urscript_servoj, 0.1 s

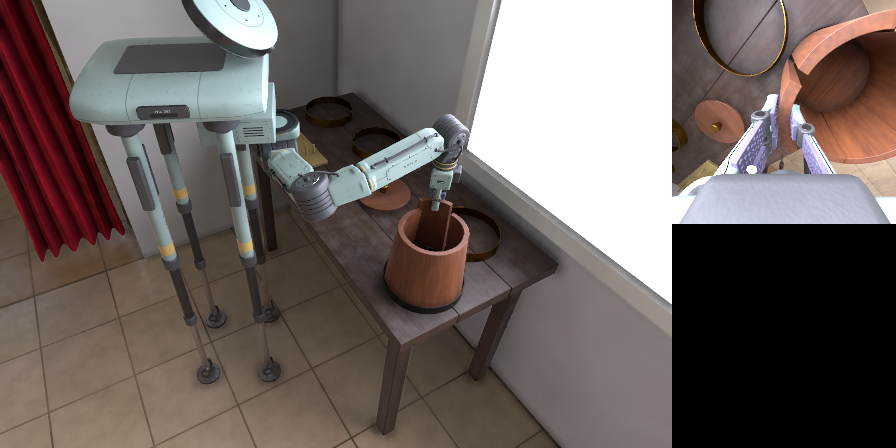R joints 80 104 -73 97 112 -101 40, 662 -217 233, 3 11 -99, -31 -94 -11, 13. Torso joints 599. Base. Camera 293 -1200 1103, 7 72 -69, 100 -8 1
servoj([1.3965, 1.8213, -1.2763, 1.6879, 1.9528, -1.7551, 0.7041])
rq_move(228)
set_torso([0.599])
set_base([0.000, 0.000, 0.0000])

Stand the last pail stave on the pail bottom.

servoj([1.3937, 1.8211, -1.2755, 1.6859, 1.9465, -1.7534, 0.7035])
rq_move(255)
